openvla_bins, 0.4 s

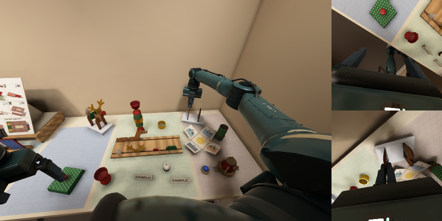R 162 -34 737, -3 83 56, 96 18 -21, 5. L -351 202 293, 0 78 63, 92 -25 31, 110. Base. Head -24 39. Camera 560, 0 -78 -63

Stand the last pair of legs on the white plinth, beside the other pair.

129 129 130 127 128 127 0 128 128 128 128 128 128 255 128 128 128 128 128
